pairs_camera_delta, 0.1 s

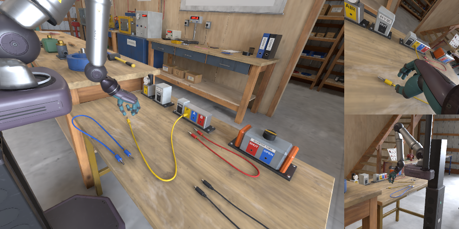R -206 -9 768, -10 83 54, 92 -12 37, 22, tips 15 28 124, 23 66 125, 6 66 125, -10 40 66, -21 39 59. Base. Camera 460, 9 -86 -49

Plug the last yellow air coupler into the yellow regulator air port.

position x=+1 y=+8 z=+5 rotation rx=+0.2 ry=-0.2 rz=+0.0 grip=+1 thumb thumb_x=+0 thumb_y=-1 thumb_z=+0 middle middle_x=+0 middle_y=+0 middle_z=+0 little little_x=+0 little_y=+0 little_z=+0 | base forward=+0 left=+0 turn_left=+0.0
